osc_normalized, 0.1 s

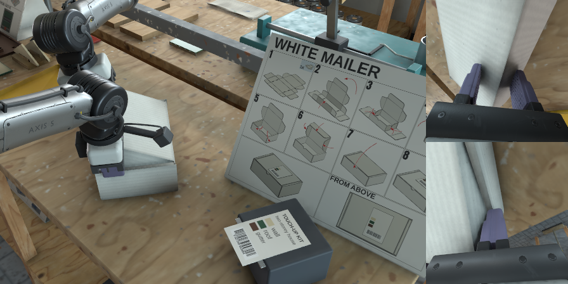R 399 -184 81, -5 17 -98, 28 -94 -18, 0. L 346 -53 124, 26 8 -96, -92 -29 -27, 47. Base. Camera 660 -738 604, -11 78 -62, 99 13 0

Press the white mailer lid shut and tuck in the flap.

[0.000, 0.000, 0.000, 0.000, 0.000, 0.000, 1.00, 0.010, 0.002, -0.005, 0.030, -0.098, 0.000, 0.07, 0.000, 0.000, 0.000]
